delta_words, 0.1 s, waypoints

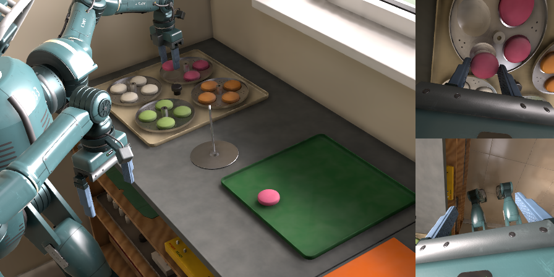R -271 830 1073, 0 100 0, -55 0 -84, 110. L -210 1005 1962, 2 100 -1, 67 -1 -74, 52. Base. Camera 1824, -5 55 83, 100 9 0

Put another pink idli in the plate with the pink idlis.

R right 0 L left 1 down 1 away 5 tipaway 0 close 1 B500500499
